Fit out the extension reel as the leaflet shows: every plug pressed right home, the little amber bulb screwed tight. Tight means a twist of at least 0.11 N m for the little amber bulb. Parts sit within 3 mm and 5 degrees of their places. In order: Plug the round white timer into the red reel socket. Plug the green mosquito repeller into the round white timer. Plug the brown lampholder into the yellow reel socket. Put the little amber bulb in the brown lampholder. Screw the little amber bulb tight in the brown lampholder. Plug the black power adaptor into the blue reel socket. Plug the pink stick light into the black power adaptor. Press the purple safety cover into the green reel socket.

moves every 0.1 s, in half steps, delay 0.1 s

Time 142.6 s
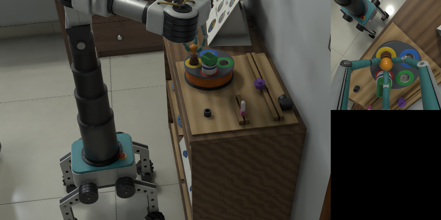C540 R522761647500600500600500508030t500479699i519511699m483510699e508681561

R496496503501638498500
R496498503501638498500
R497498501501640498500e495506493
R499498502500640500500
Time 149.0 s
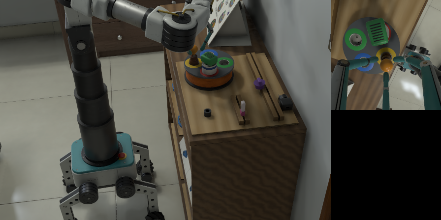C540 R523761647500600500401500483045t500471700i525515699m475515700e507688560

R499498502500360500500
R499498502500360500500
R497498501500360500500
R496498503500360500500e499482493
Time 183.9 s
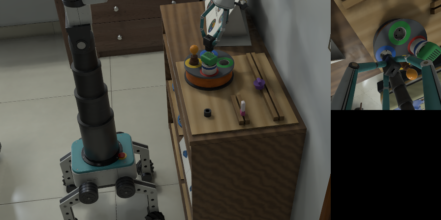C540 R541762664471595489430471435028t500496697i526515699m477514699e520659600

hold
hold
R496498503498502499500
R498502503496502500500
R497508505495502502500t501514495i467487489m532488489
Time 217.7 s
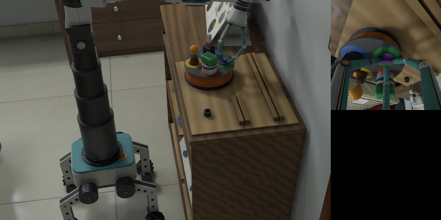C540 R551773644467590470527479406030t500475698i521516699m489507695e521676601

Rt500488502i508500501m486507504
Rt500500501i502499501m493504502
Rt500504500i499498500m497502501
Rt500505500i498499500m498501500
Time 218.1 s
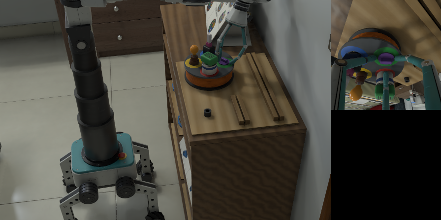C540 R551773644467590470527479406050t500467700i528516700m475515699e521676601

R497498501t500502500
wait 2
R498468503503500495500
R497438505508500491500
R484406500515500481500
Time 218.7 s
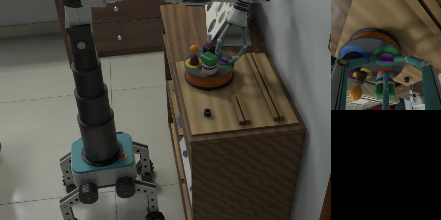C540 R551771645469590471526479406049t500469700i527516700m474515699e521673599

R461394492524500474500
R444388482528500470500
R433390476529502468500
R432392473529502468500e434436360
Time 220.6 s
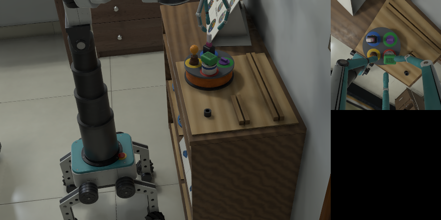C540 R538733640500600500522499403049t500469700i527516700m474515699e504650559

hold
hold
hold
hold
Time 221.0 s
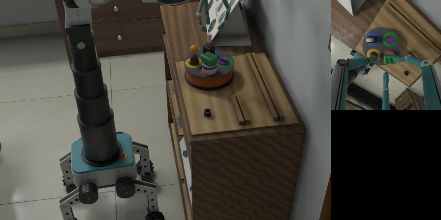C540 R538733640500600500522499403049t500469700i527516700m474515699e504650559

hold
hold
hold
hold
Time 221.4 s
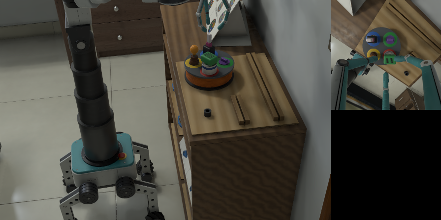C540 R538733640500600500522499403049t500469700i527516700m474515699e504650559

done
